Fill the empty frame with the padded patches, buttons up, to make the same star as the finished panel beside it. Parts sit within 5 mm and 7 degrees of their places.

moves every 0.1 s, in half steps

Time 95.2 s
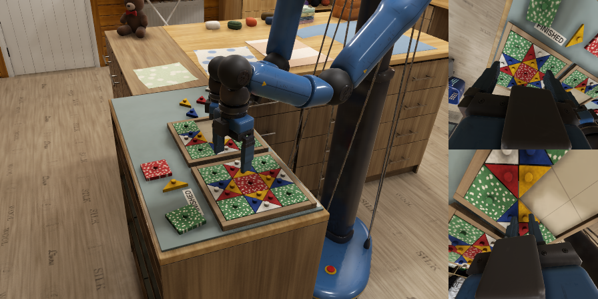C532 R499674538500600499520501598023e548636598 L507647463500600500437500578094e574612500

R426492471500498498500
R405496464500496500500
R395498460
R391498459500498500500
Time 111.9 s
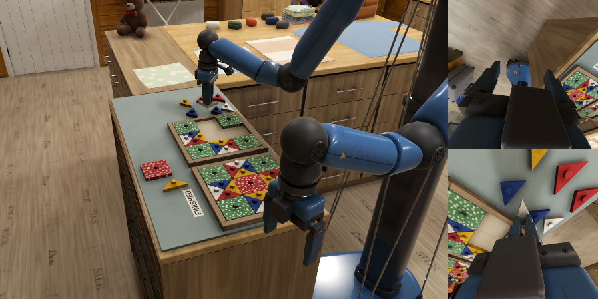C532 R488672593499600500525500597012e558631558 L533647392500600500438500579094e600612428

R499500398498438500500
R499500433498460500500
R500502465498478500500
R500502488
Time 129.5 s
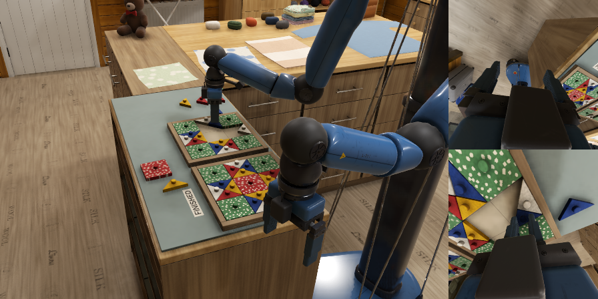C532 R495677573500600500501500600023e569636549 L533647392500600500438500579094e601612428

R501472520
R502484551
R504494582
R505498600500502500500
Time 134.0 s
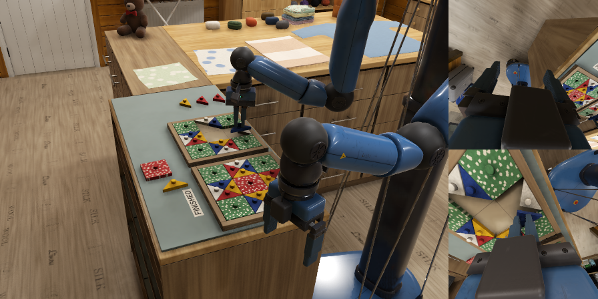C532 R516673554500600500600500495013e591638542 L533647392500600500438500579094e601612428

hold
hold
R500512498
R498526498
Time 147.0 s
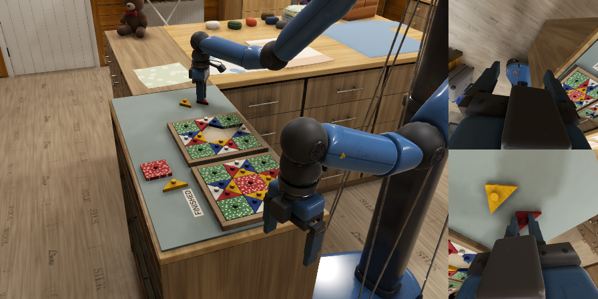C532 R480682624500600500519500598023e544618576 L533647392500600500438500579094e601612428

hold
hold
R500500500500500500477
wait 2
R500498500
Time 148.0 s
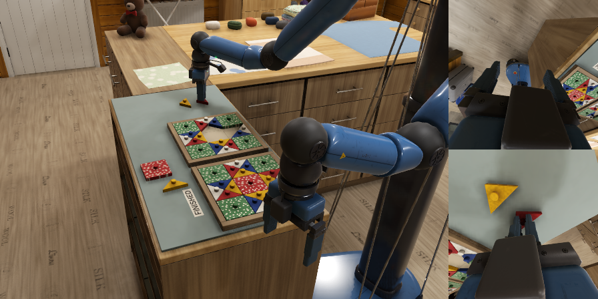C532 R480682624500600500519500598012e544618576 L533647392500600500438500579094e601612428

R502466500500498500500
R505462493500494500500
R511464482500486500500
R526476456500466500500
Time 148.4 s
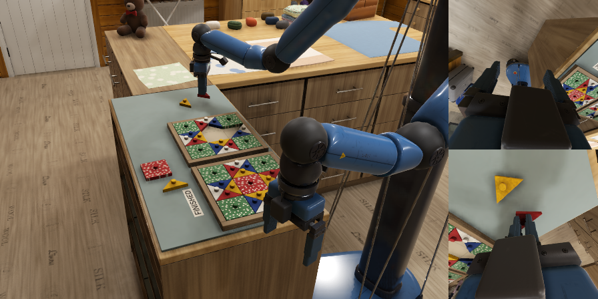C532 R482673621500600501510499599012e546620575 L533647392500600500438500579094e601612428

R539488427500446500500
R550498407500432500500
R556500398498424498500
R558500394498422498500
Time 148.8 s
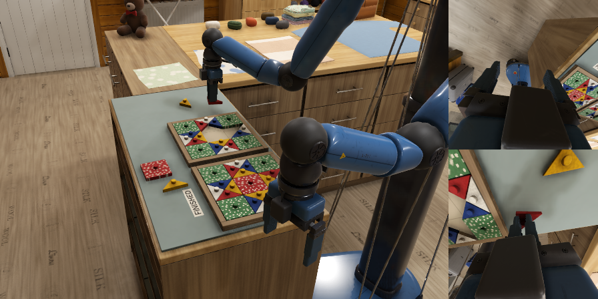C532 R493673601500600501459499591012e558631562 L533647392500600500438500579094e600612428

R558500394500420500500
R558502394498420500500
R556502396498422498500
R553502401500424500500
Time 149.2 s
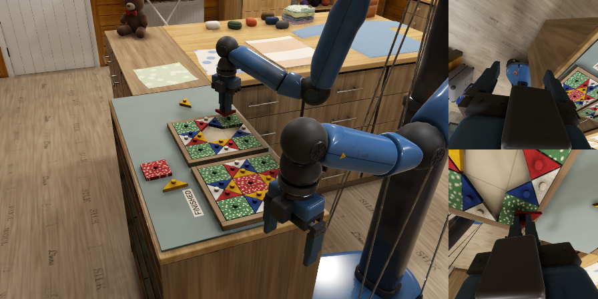C532 R504673581500600501419499558012e575637549 L533647392500600500438500579094e600612428

R550500409498430500500
R535500435498450500500
R521502461500470500500
R509502481
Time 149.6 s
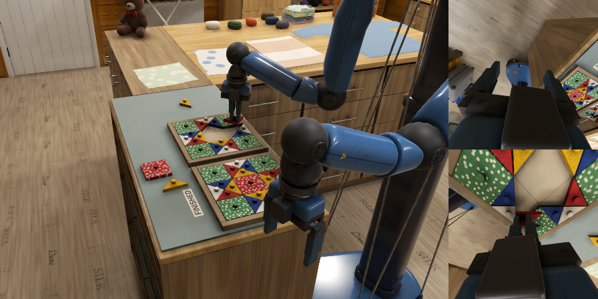C532 R513673566499600501403499523012e586638544 L533647391500600500438500579094e600612428

R501500496498496500500
hold
hold
hold
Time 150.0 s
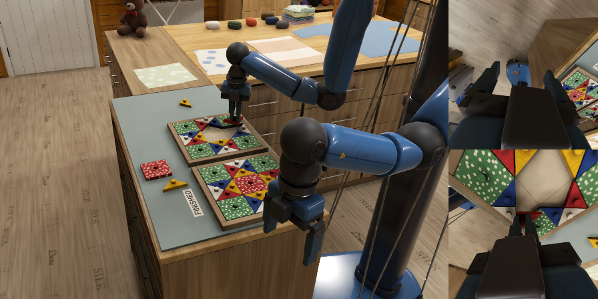C532 R512673565499600500402499521012e586638544 L533647392500600500438500579094e601612428

R500512498502502498500
R499526496
R498526498
R500522500
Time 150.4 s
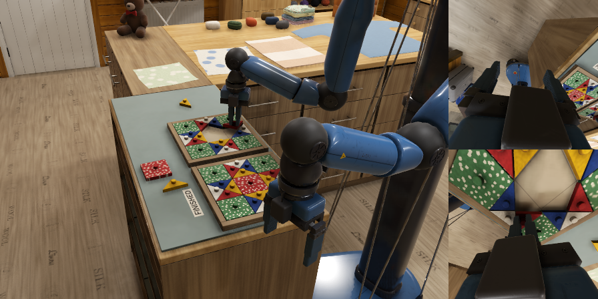C532 R512677565500600501402500522012e587638543 L533647392500600500438500579094e601612428

R502516502
R504512503
R502508500
R500504500
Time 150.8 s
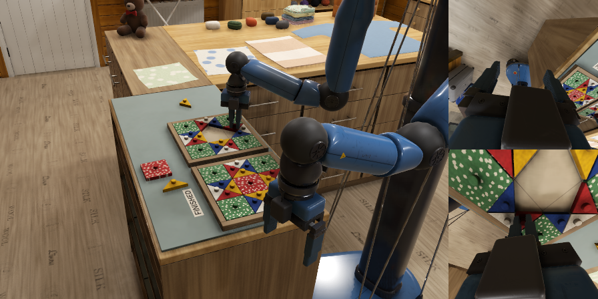C532 R513680565500600501402500522012e588638543 L533647392500600500438500579094e601612428

R500502500
hold
hold
R500500500500500500511
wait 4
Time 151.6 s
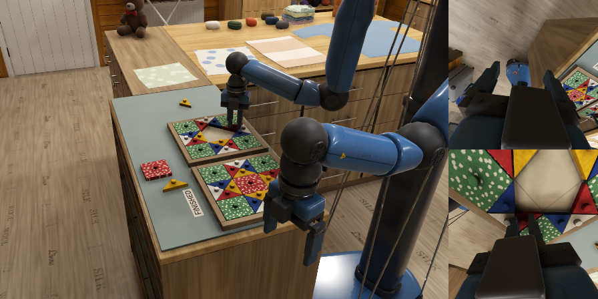C532 R513680565500600501402500522023e588638543 L533647392500600500438500579094e601612428

hold
R502492500
R502478500
R497470504
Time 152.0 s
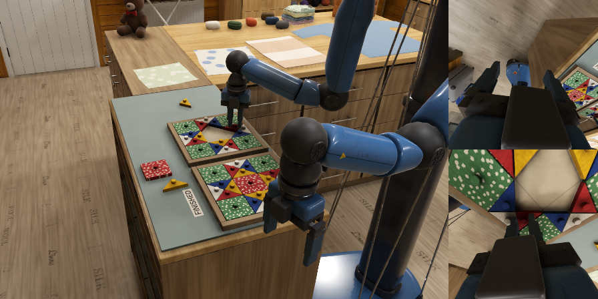C532 R513678565500600501402500522023e587638543 L533647392500600500438500579094e601612428

R490470511500502500500
R475476528500504500500
R453486553500508500500
R433494574500510498500
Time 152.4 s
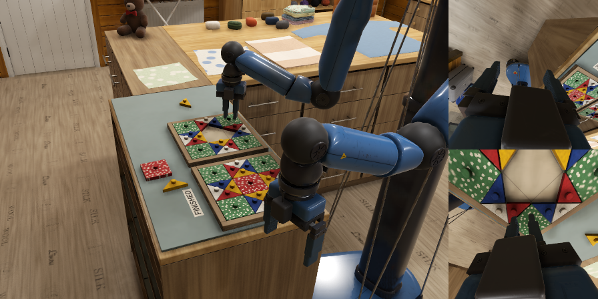C532 R507673571500600501403500525023e579638546 L533647391500600500438500579094e601612428

R421500586500510498500
R415500593500510500500
R415500595500512502500
R415498593502512502500
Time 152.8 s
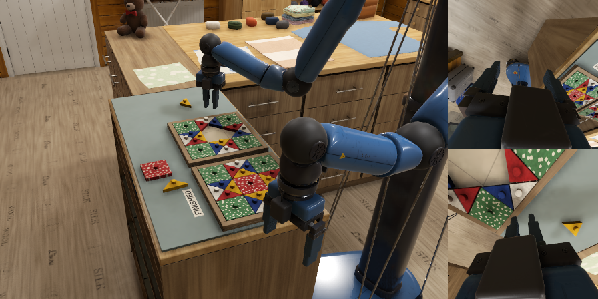C532 R489673591501600500406501533023e559632558 L533647392500600500438500579094e601612428

R415498593502512500500
R418500590502512500500
R423500584500510502500
R436500568500508502500
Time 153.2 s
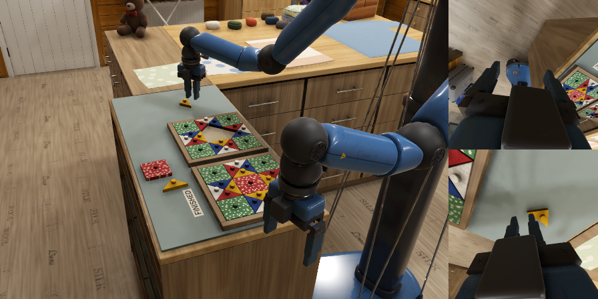C532 R473673609501600500408501540023e539617572 L533647392500600500438500579094e601612428

R458500546502506502500
R478500523
R492500509
R498498502
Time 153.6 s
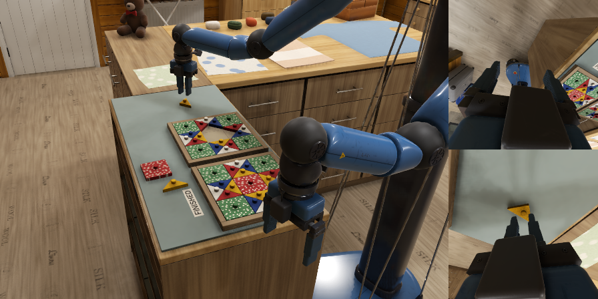C532 R464673618500600500410500543023e533609577 L533647392500600500438500579094e601612428

hold
hold
hold
hold
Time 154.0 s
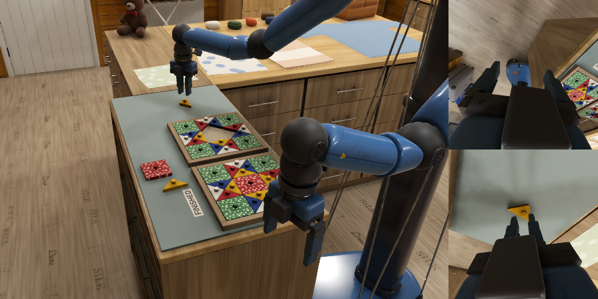C532 R464673618500600500410500543023e533609577 L533647392500600500438500579094e601612428

R500516500
R500532498
R500534500
R498528500500502500500
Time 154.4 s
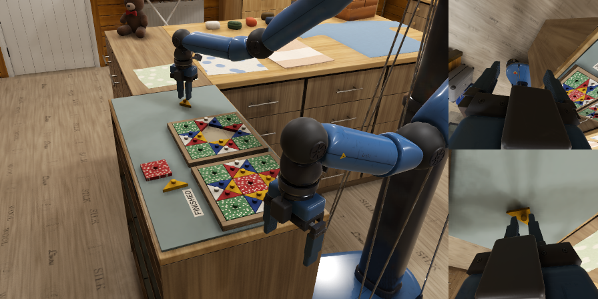C532 R464679618500600500410500543023e532609577 L533647392500600500438500579094e601612428

R498518500
R500510500
hold
hold
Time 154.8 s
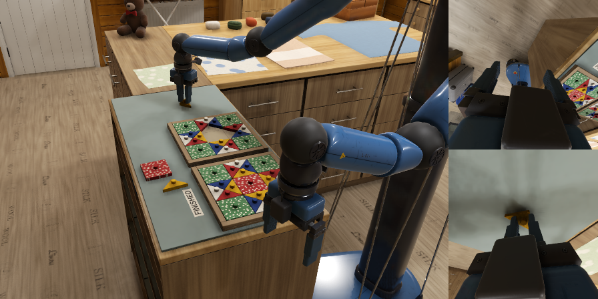C532 R464682618500600500410500544023e531608577 L533647392500600500438500579094e601612428

R500500500
hold
hold
R502500500498500500477
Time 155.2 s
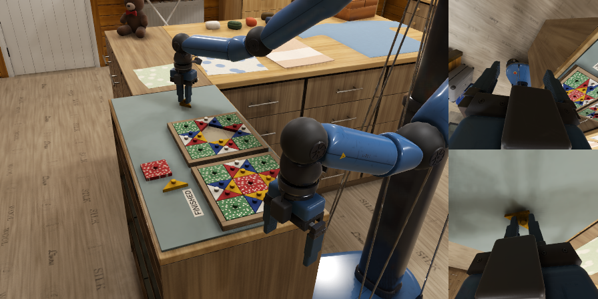C532 R464682618500600500410500544023e531607578 L533647392500600500438500579094e601612428

hold
hold
R500498500
hold
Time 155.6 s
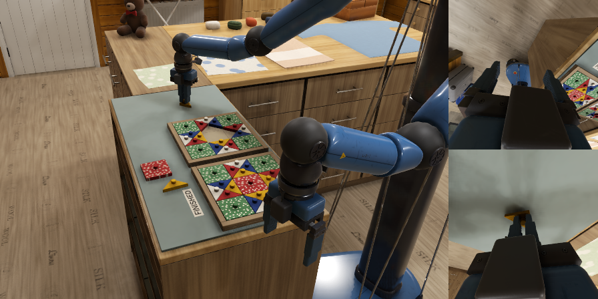C532 R464682618500600499410501544013e531607578 L533647392500600500438500579094e601612428

hold
R500496500
R500482500502500500500
R500466498502502500500
R506460491500508500500
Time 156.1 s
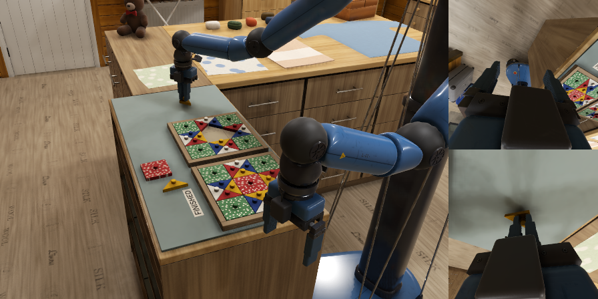C532 R464679618500600500410500544013e532609577 L533647392500600500438500579094e601612428

R512462480500518500500
R525476449500542500500
R540488419500566500500
R553498399498584498500
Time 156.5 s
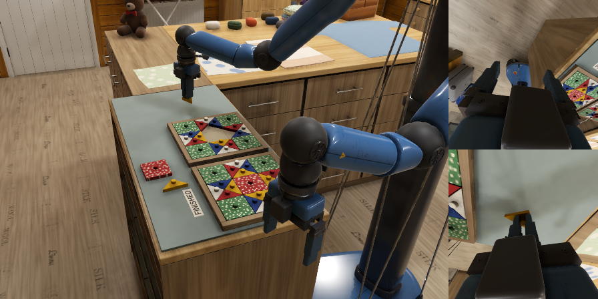C532 R469672607500600501428499570013e540619569 L533647392500600500438500579094e601612428

R557500388498594498500
R560500384500598500500
R560500384500598500500
R557502388498594500500
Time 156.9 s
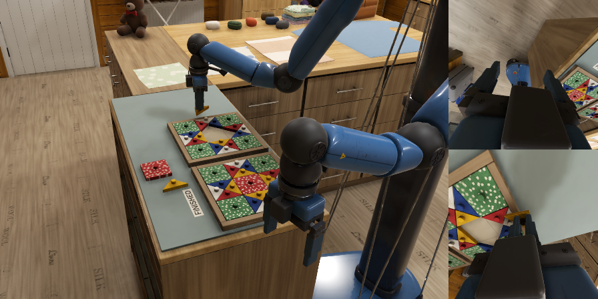C532 R482672582500600501493499600013e555631555 L533647392500600500438500579094e600612428

R551502401498586500500
R538502429498562500500
R521500457498538500500
R510500479498518500500
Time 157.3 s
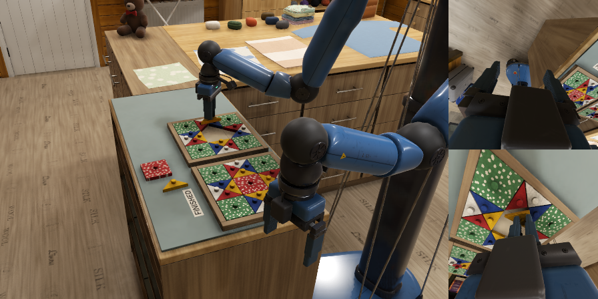C532 R491672566500600500540500592013e565635548 L533647391500600500438500579094e600612428

R503502494
hold
hold
hold
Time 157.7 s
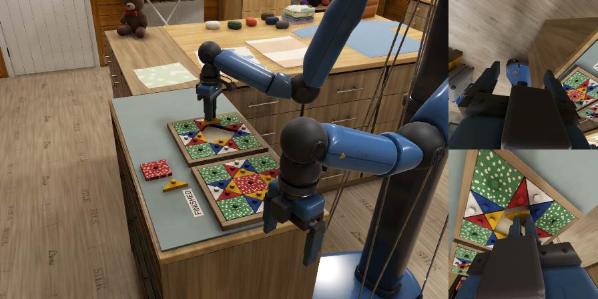C532 R491672565500600500542500591013e566635548 L533647392500600500438500579094e601612428

R500514500
R500526500500502500500
R502528500
R500522500
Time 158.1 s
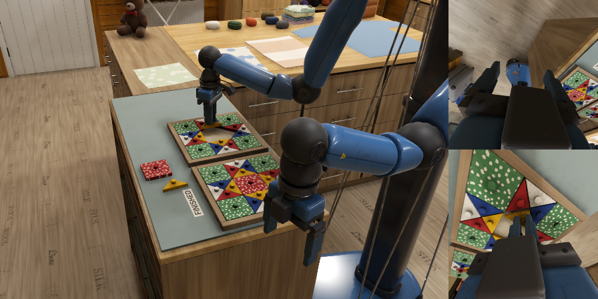C532 R491677565500600500543500590013e567635548 L533647392500600500438500579094e601612428

R500516502
R499510504
R499508504
R500506502
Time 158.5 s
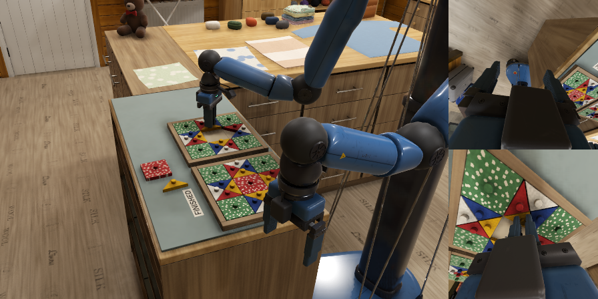C532 R491680566500600500543500590013e567635548 L533647392500600500438500579094e601612428

hold
hold
R500500500500500498511
hold
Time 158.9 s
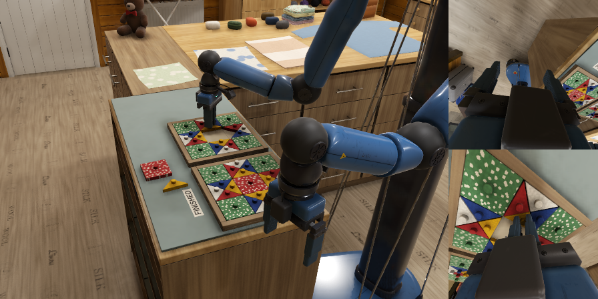C532 R491680566501600499543500590013e567635548 L533647392500600500438500579094e601612428

hold
hold
R500492500
R500478500
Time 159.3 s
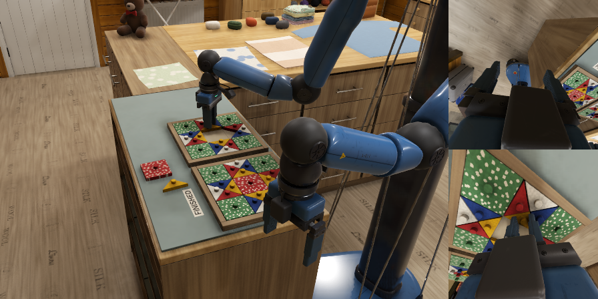C532 R491679566501600500543500590024e566635548 L533647392500600500438500579094e601612428

R499470496500498502500
R496470487500494500500
R490476464500482500500
R481486432500466500500
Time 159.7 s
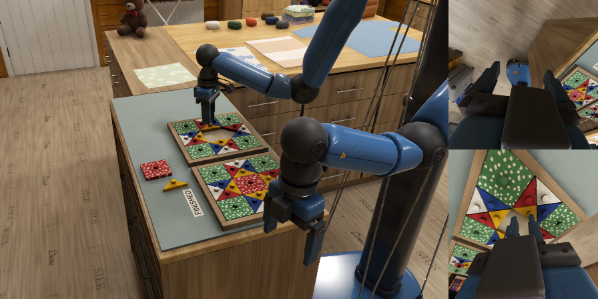C532 R489673562501600500537500593024e565635547 L533647392500600500438500579094e601612428

R473496406500454500500
R468500391500446500500
R465500383500442500500
R465498381498440500500
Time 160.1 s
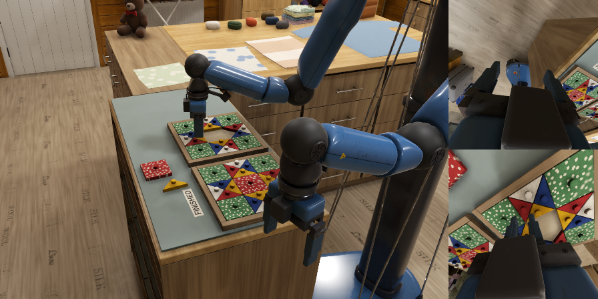C532 R482673535501600501492500600024e560633541 L533647392500600500438500579094e601612428

R467500381498440500500
R467500383498440502500
R465500383498440502500
R465500381500442500500
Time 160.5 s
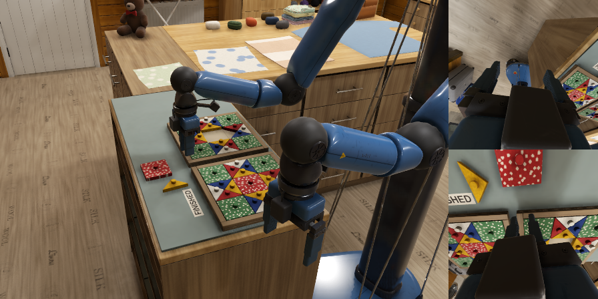C532 R474673509501600500448500585024e551629532 L533647392500600500438500579094e600612428

R467500385500444500500
R468500391498446502500
R474500413498456502500
R483498444498470500500
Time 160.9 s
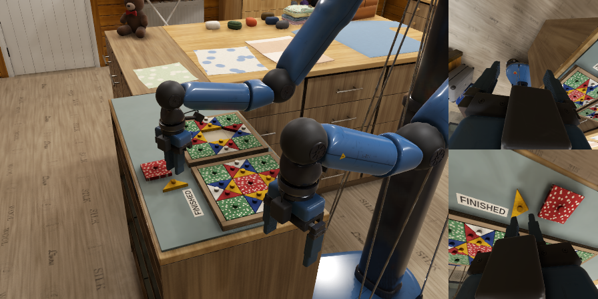C532 R468674487501600501421500561024e541621521 L533647391500600500438500579094e601612428

R492498472498484500500
R497498491
R500500500
hold
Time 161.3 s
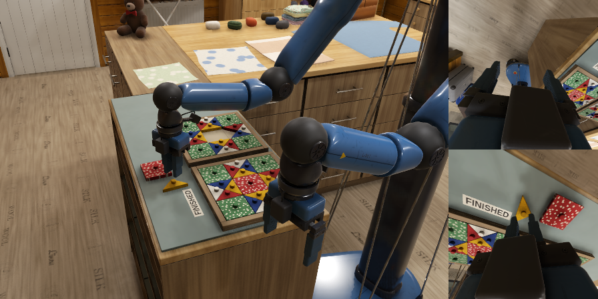C532 R467673485501600500418501557024e539619519 L533647392500600500438500579094e601612428

hold
R500516502
R500532502
R500534500500500502500
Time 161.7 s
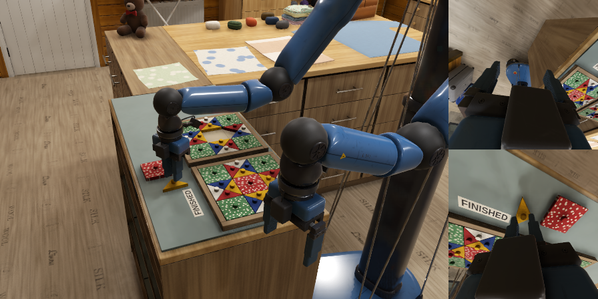C532 R467678485501600500418501557024e539619519 L533647392500600500438500579094e601612428

R500528500
R502520500
R500510500
hold
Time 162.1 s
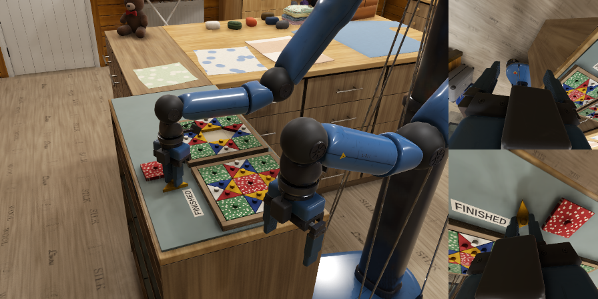C532 R467682485500600500418500557024e539619519 L533647392500600500438500579094e601612428

hold
hold
R500500502500500500477
hold
hold
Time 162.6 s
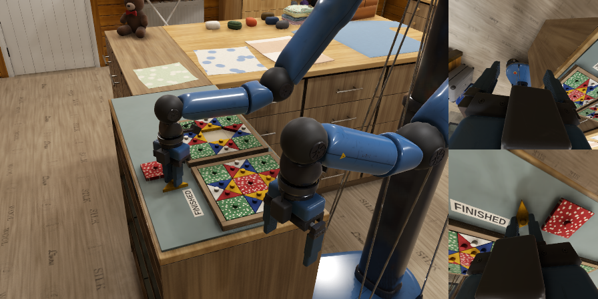C532 R467682485500600500418500557020e539619519 L533647392500600500438500579094e601612428

hold
hold
hold
R502488500
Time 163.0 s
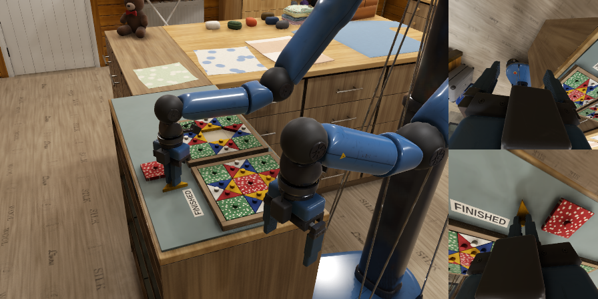C532 R467682485500600500418500557013e539619519 L533647392500600500438500579094e601612428

R502472500
R504462503500502500500
R506460511500508500500
R519470532500522500500
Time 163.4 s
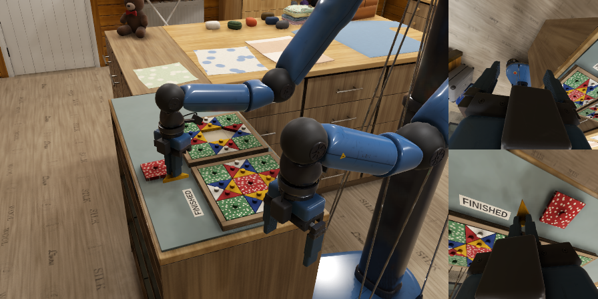C532 R468674487499600500421500561013e540620520 L533647391500600500438500579094e601612428

R534484561500540500500
R549494585500554500500
R558498601500564498500
R563500608500568498500
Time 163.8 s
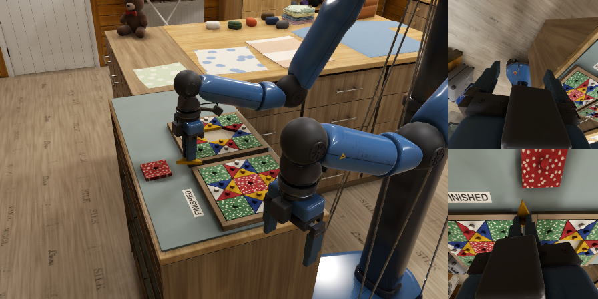C532 R477672503499600499448500586013e552629529 L533647392500600500438500579094e600612428

R563500608500570498500
R563500608502570498500
R561500606502570500500
R563502608500572500500
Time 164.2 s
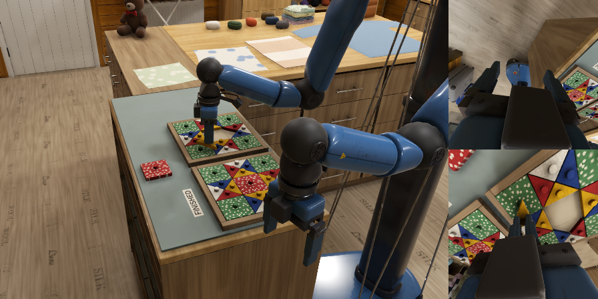C532 R493672530499600500506500600013e567636539 L533647392500600500438500579094e601612428

R563502608500570498500
R561500606502568498500
R556500599502564500500
R545502581500552500500
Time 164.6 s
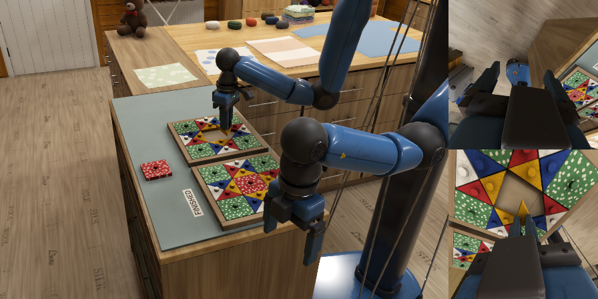C532 R504672550499600500549501587013e581638543 L533647392500600500438500579094e601612428

R530502552500534498500
R515500529502520498500
hold
hold
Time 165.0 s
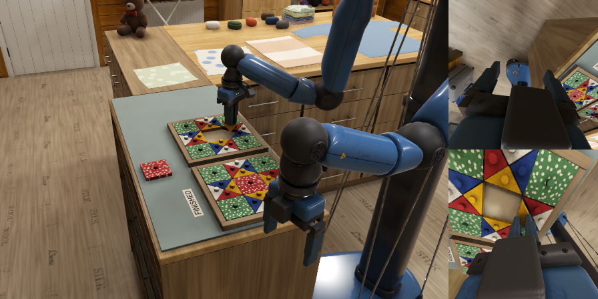C532 R509672557500600500563500577013e583638544 L533647392500600500438500579094e601612428

hold
hold
R502514500
R502528498
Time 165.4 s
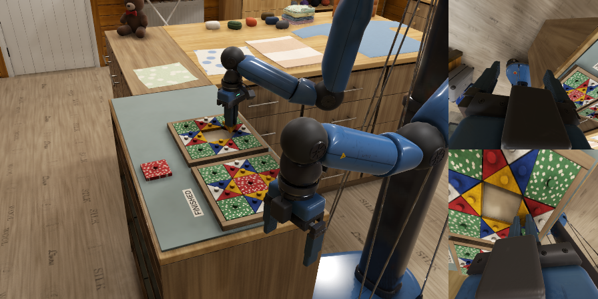C532 R509675557500600500563500578013e584638544 L533647392500600500438500579094e601612428

R500528498
R500522500
R504514503
R506510503
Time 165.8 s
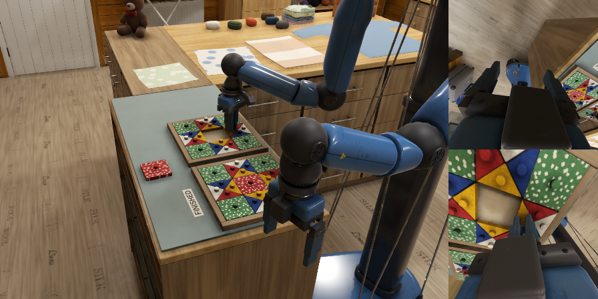C532 R509679557500600500563500578013e586638543 L533647392500600500438500579094e601612428

R504508501
R502506500
hold
hold
R500500500498500500511
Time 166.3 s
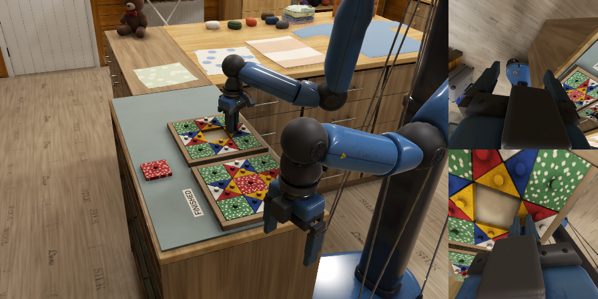C532 R510680558500600500563500578013e586638543 L533647392500600500438500579094e601612428

hold
hold
hold
hold
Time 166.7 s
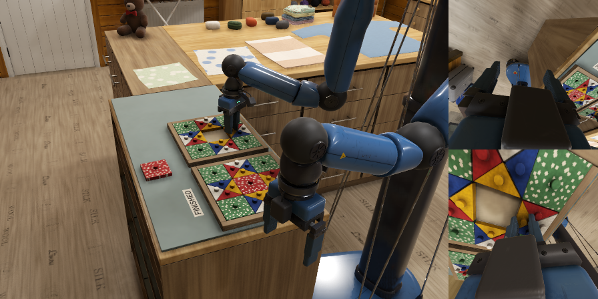C532 R509680558500600499563501578024e586638543 L533647392500600500438500579094e601612428

hold
R500492500
R502478500502500500500
R498470498
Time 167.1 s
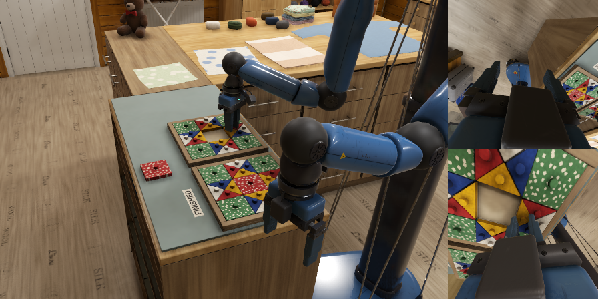C532 R510677557500600500563500578024e586638543 L533647392500600500438500579094e601612428

R491470492500498500500
R473478477500494500500
R451488455500492500500
R434494436500488500500
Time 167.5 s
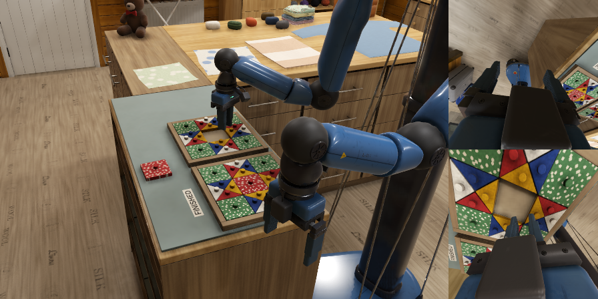C532 R504673552500600500560500580024e580638544 L533647392500600500438500579094e601612428

R421498426500486500500
R416500421498486500500
R414500419498486500500
R414498419500486502500
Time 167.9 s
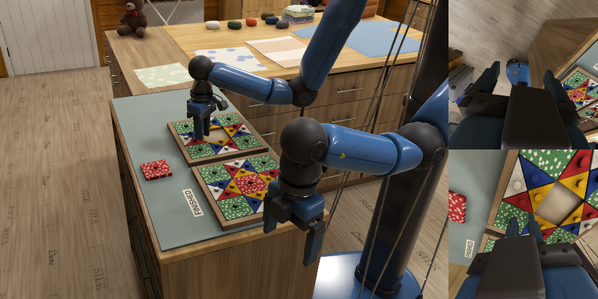C532 R483673533500600500550499587024e562634540 L533647392500600500438500579094e601612428

R416498421500484502500
R416500421498484502500
R414500419498486502500
R418500421500486500500
